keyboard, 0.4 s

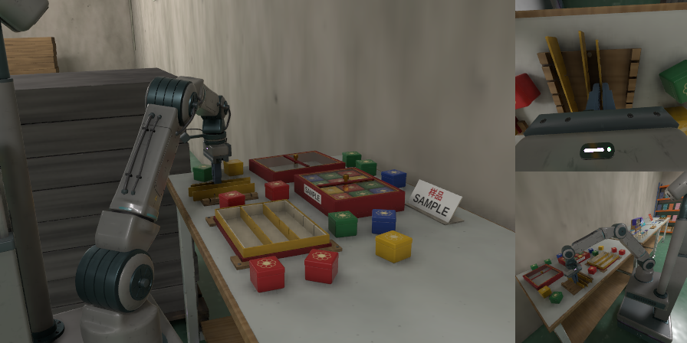R -135 420 1385, 0 100 1, -36 -1 93, 5. Base. Camera 453, -1 27 96, 100 3 0

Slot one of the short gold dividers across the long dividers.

> r6 x5
